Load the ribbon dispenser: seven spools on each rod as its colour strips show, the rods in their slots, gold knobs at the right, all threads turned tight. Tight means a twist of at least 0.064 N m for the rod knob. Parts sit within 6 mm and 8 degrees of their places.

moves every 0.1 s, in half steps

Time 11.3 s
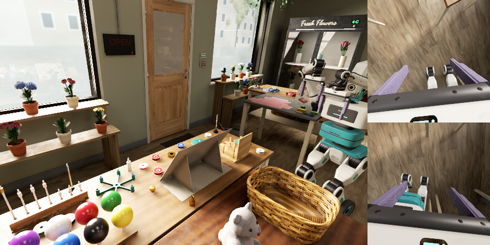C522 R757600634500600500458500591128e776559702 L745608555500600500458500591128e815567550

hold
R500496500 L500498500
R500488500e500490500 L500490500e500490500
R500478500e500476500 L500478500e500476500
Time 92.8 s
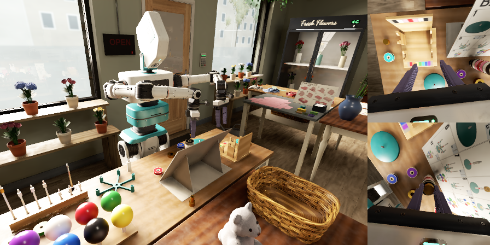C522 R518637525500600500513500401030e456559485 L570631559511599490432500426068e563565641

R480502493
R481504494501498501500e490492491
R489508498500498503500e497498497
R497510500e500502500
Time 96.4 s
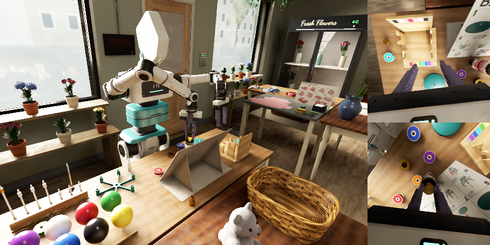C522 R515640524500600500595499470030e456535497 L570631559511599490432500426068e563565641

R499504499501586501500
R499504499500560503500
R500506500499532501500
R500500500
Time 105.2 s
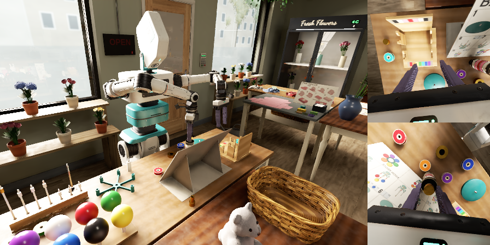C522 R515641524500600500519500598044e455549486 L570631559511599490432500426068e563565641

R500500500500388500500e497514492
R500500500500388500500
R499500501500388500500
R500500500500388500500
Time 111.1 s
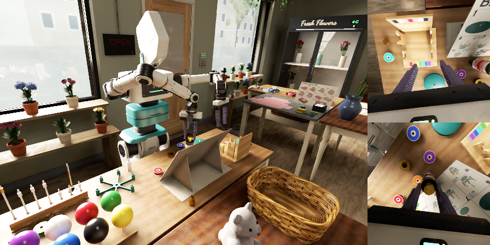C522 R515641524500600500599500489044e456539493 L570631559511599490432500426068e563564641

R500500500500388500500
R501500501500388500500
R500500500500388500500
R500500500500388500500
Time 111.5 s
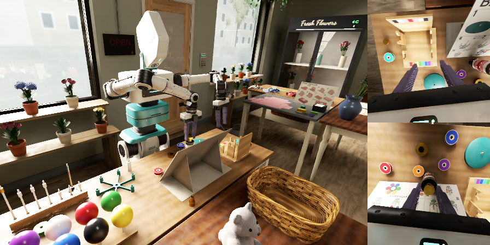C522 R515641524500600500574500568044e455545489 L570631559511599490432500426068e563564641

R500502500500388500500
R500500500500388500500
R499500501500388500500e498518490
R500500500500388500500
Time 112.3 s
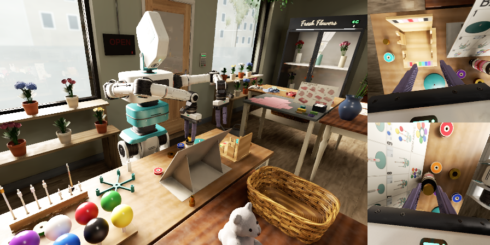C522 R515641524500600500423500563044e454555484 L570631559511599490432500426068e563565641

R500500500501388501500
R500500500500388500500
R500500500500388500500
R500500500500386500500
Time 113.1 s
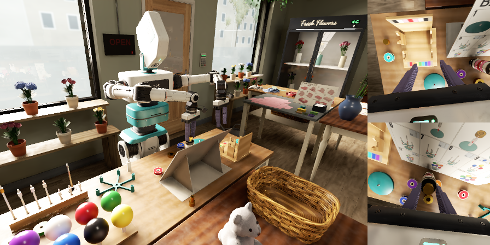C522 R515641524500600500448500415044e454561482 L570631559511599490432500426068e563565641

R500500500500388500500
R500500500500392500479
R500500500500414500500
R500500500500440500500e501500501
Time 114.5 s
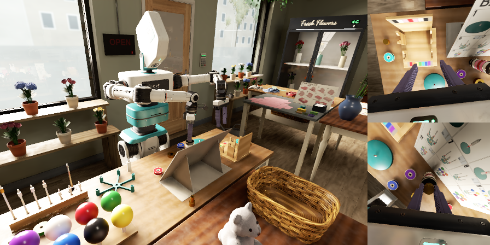C522 R515641524500600501480501402030e454562482 L570631559511599490432500426068e563565641

R500506500499612501500e503488505
R499506499500614500500
R499506499499614501500
R499506499499614501500
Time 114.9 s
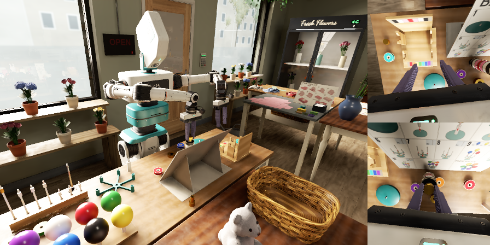C522 R515641524500600501413501450030e454560482 L570631559511599490432500426068e563564641

R499506499499614501500e500482506
R497506497499614501500
R497506497499614501500
R497506497500614503500
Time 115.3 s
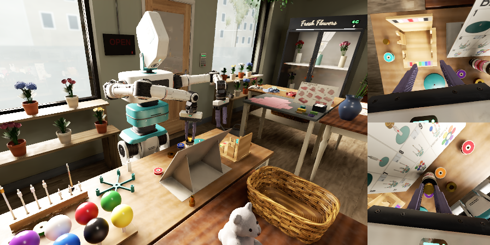C522 R516641524501600500406501533030e454556483 L570631559511599490432500426068e563565641

R496506499500614503500
R497506500500614503500
R497506500500614503500
R496506499501614501500e502478510
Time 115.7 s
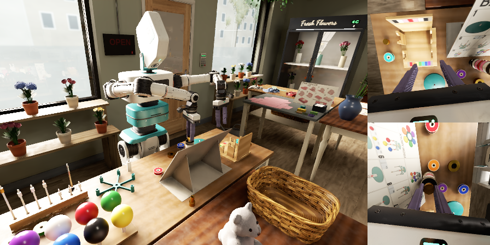C522 R516641524501600500463500593030e454553485 L570631559511599490432500426068e563565641

R496506502500614500500
R496506502499612501500
R497506500501612501500
R497506500501614501500
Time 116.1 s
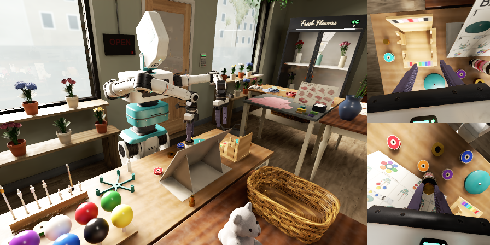C522 R515641523501600500545500589030e455548487 L570631559511599490432500426068e563565641

R497506500501614501500
R497506503500614500500
R497506503500614500500
R499506501501614501500e506474524
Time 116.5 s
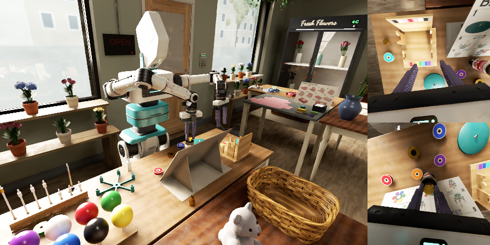C522 R515641524501600499597500524030e455544490 L570631559511599490432500426068e563565641

R499506501501614501500
R499506501500610500514
R499506501500588500500
R499506501500560500500
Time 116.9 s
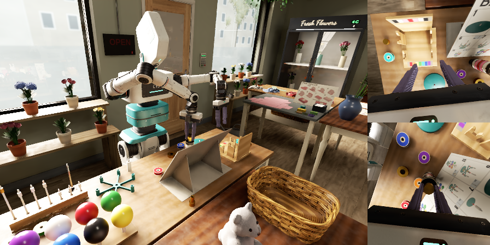C522 R515642524500600500586500449036e456538495 L570631559511599490432500426068e563565641

R500504500500532500500
hold
hold
hold
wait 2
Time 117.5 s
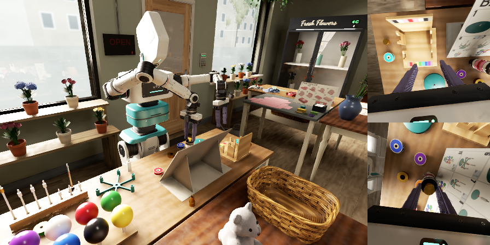C522 R515642524500600500578500438044e456537496 L570631559511599490432500426068e563565641

R500500500500464500500
R500498500500426500500
R500498500500404500500
R500500500500394500500
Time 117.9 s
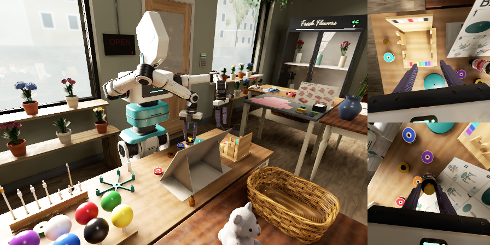C522 R515642524500600500598500479044e456540493 L570631559511599490432500426068e563565641

R499500499500390500500
R499500499500388500500
R500500500500386500500
R501500501500388500500
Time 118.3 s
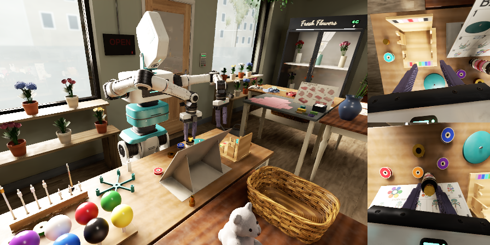C522 R515642524500600500580500560044e455546488 L570631559511599490432500426068e563565641

R500500500500388500500
R500502500500388500500
R501500499500388500500
R500500500500386500500e497512492
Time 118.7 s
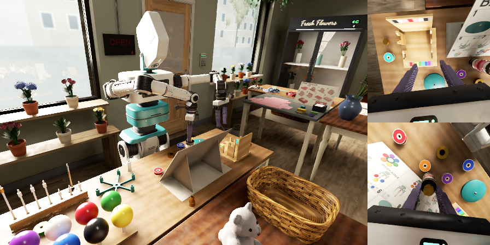C522 R515642524500600500508500600044e455552486 L570631559511599490432500426068e563565641

R500500500501386499500
R500500500500388500500
R500500500500388500500
R501500501500388500500
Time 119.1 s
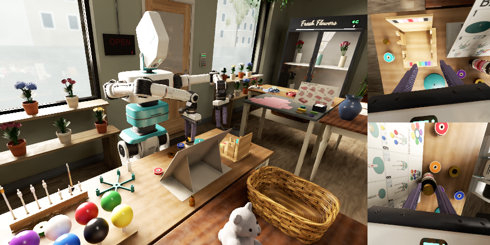C522 R515642524500600500429500571044e454555484 L570631559511599490432500426068e563565641

R500500500500388500500
R500500500500386500500
R500500500500386500500
R500500500500388500500e500510497
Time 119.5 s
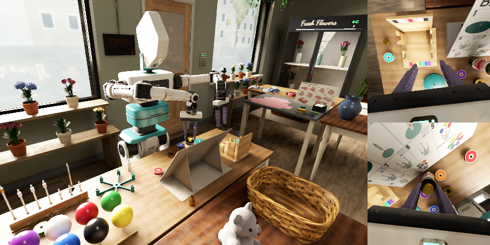C522 R515641524500600500400500493044e454559482 L570631559511599490432500426068e563565641

R499502499500388500500
R500500500500388500500
R500500500500388500500
R500500500500386500500
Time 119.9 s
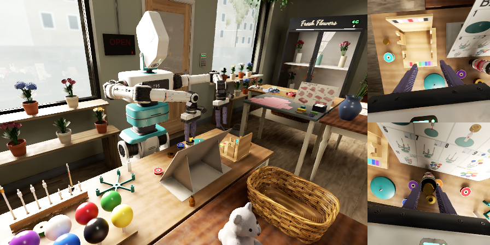C522 R515642524500600501440500420044e454561482 L570631559511599490432500426068e563565641

R500500500500386500500
R500500500500392500479e503500503
R500500500497414500500
R500500500499440499500
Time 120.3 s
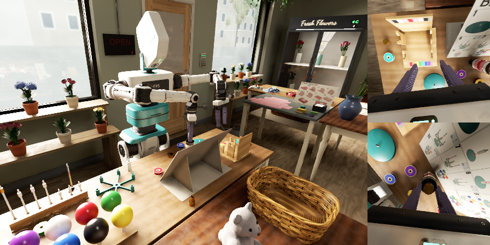C522 R515641524500600500513500401032e454562482 L570631559511599490432500426068e563565641

R500500500500468500500
R500500500
hold
hold
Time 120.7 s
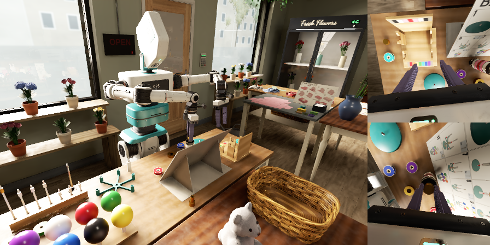C522 R515641524500600500527500404030e454563482 L570631559511599490432500426068e563565641

hold
hold
R500506500500536500500
R500510500500576500500
R500512500500598500500
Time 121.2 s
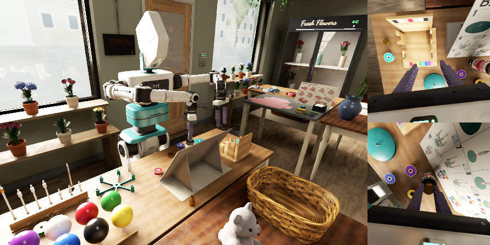C522 R515642524500600500500500400030e454562482 L570631559511599490432500426068e563564641

R500512500500610500500
R500512497500616500500
R500512497500616500500
R500512497500616500500
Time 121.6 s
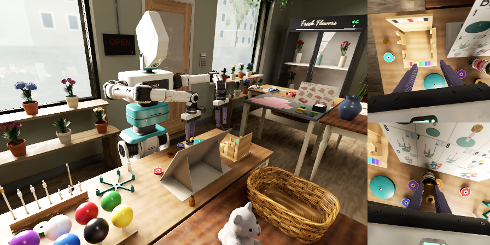C522 R515642524500600500425500434030e454561482 L570631559511599490432500426068e563565641

R500512497500616500500e500488503
R498512496500616500500
R498512496500618500500
R497512497500618500500
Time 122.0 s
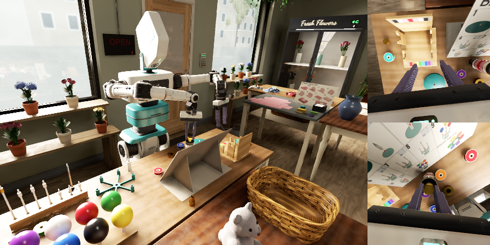C522 R515642524501600501401500515030e454558483 L570631559511599490432500426068e563565641

R497512497499616501500
R497514497499616501500
R497514497499616501500e502484507
R497514497500616500500e503484508
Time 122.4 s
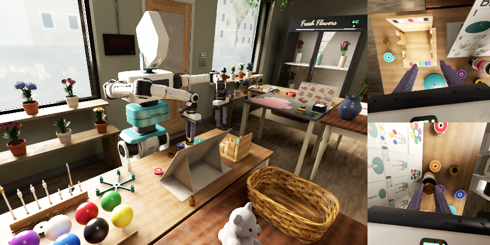C522 R516642524501600500448500585030e454555484 L570631559511599490432500426068e563564641

R497514497500618503500e503488508
R497514497500618503500e505488510
R496514499499616501500e503482511
R496514502500616500500
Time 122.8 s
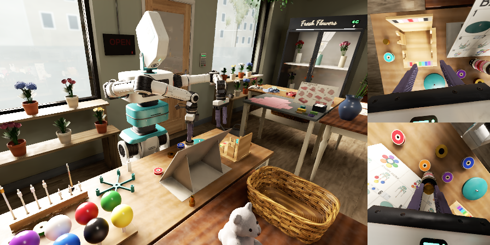C522 R515642524500600500532500595030e455551486 L570631559511599490432500426068e563565641

R499514499500616500500
R499514499500616500500
R499514499500612500500
R497514500501592501500
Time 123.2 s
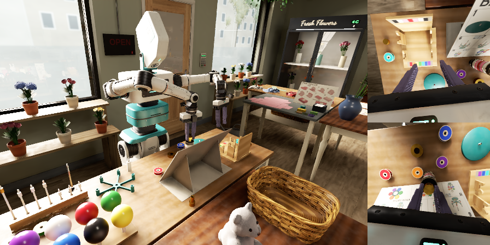C522 R515642524501600500593500537030e455546488 L570631559511599490432500426068e563565641

R497514500501564501500
R499514499500534500500
hold
hold
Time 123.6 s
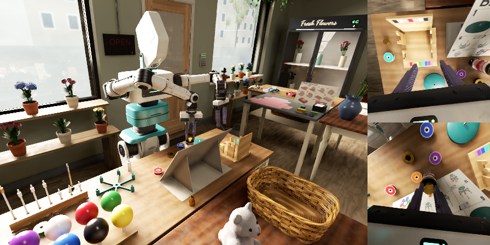C522 R515642524500600500600500509030e455545489 L570631559511599490432500426068e563565641

R499508501500502500514
R499502501
R499500499
R500498500500500500500
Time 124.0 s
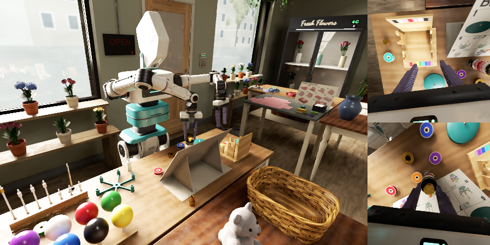C522 R515642524500600500600500508044e455545489 L570632559511599490432500426068e563565641

hold
hold
hold
hold
R501472496500502500500 L499500501490512499516
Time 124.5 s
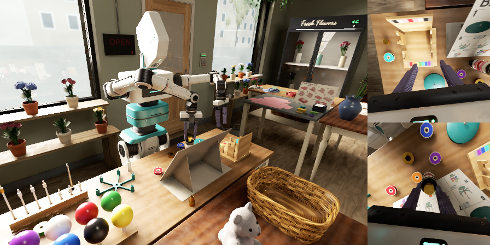C522 R515642524500600500600500508044e455544490 L570631559511599490432500426068e563565641

R499448489500506500500 L496500504480528495500
R481448467501516499500 L493498505471538496500
R454466446504526498496 L489500501467546495500
R432484432505532497500e421468451 L479510484463550494500
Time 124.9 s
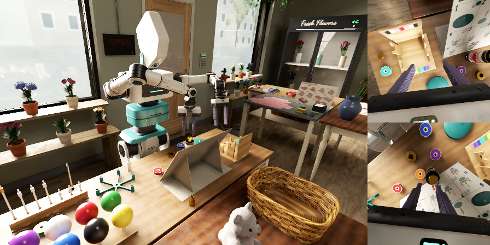C522 R511632517501600501600499496044e447538484 L569631559508594468415490449084e556569656

R420498434503532497500e412472451 L470522465463550494500
R413504436503530497500e408480453 L455534449464548495500
R411504434504530498500 L440544435464548495500
R411504434503530500500 L424546435463548494500
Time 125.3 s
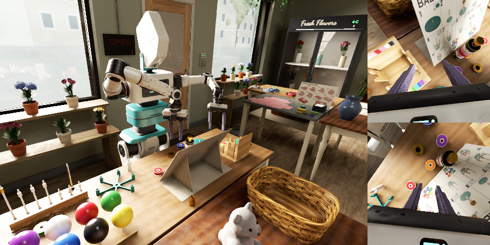C522 R492632502505600503596496473040e425533474 L559638549495582443402484487084e553572661

R413504436503530500500 L413546441464548495500
R413502436503530500500 L405544450466546496500
R413504436503530500500e382532470 L400542456467544495500
R413504438504530498500e374558470 L399538463467542495500
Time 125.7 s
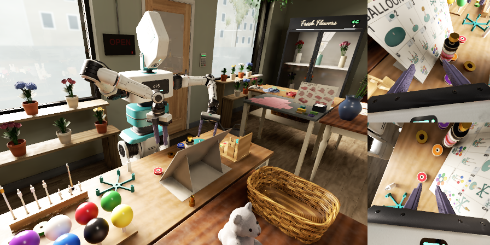C522 R473632488508600504587495451040e400536467 L539648538475565429404490525084e556575655

R414504437503530497500e376566483 L402536472471540496500
R414504434501530499500e379568497 L419530479477532496500
R413504436503530500500e384574509 L440522484483522498500
R410504436503528500500e388570523 L465512491490512499500
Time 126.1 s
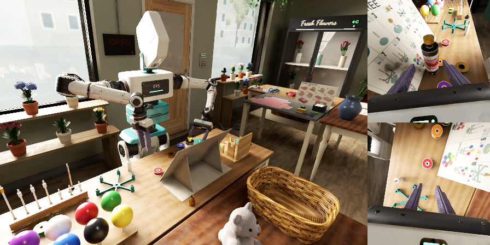C522 R454633475512599505573495432040e372552466 L522654533459553426412499548084e559583648

R407504439503528500500e396570536
R402502448500528500500
R398502455500526500500
R396502461503524500500
